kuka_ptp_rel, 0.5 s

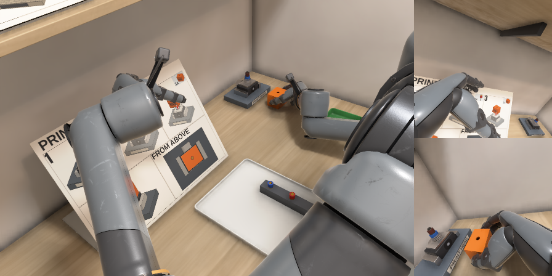R joints -11 11 -8 89 -53 -47 149, 546 -389 31, 82 -1 -57, -2 -100 -2, 50, tips 17 13 124, 27 79 124, 6 80 124, -13 42 56. L joints 12 51 -9 114 -112 44 -126, 557 106 308, 16 -81 -56, -99 -16 -5, 96, tips 17 13 122, 29 -106 123, 6 -107 125, -18 -107 121. Torso joints 721. Base. Camera 56 504 684, 53 -57 -63, -77 -63 -7

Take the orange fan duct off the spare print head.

R: PTP_REL {A1 0.24, A2 -0.19, A3 0.13, A4 -0.78, A5 -0.45, A6 0.38, A7 0.45}
R: GRIP(35.1)
L: PTP_REL {A1 0.12, A2 -0.05, A3 -0.08, A4 -0.10, A5 -0.05, A6 0.04, A7 0.02}
